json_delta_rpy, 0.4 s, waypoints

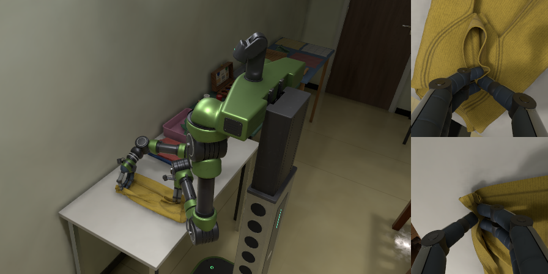R 598 86 30, 0 42 -91, -10 -90 -42, 0, tips 0 -9 145, 12 5 146, -12 6 146. L 322 9 34, 0 18 -98, 41 -90 -16, 0, tips 0 6 145, 12 -3 147, -12 -4 147. Base. Camera -407 1178 1328, 38 -74 -55, -86 -50 8

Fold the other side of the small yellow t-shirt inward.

{"right": {"position": {"x": 0.5, "y": 0.7, "z": 1.5}, "rotation": {"roll": -5.0, "pitch": 0.4, "yaw": 0.0}, "thumb": {"thumb_x": 0.0, "thumb_y": 1.0, "thumb_z": -3.0}, "index": {"index_x": 0.0, "index_y": 3.0, "index_z": -2.0}, "middle": {"middle_x": 0.0, "middle_y": 2.0, "middle_z": -2.0}}, "left": {"position": {"x": -1.1, "y": -1.5, "z": 0.4}, "rotation": {"roll": -1.6, "pitch": -0.2, "yaw": -0.5}, "thumb": {"thumb_x": 0.0, "thumb_y": -1.0, "thumb_z": -3.0}, "index": {"index_x": 0.0, "index_y": -1.0, "index_z": -3.0}, "middle": {"middle_x": 0.0, "middle_y": -1.0, "middle_z": -3.0}}, "base": {"forward": -0.8, "left": 0.0, "turn_left": 0.0}}
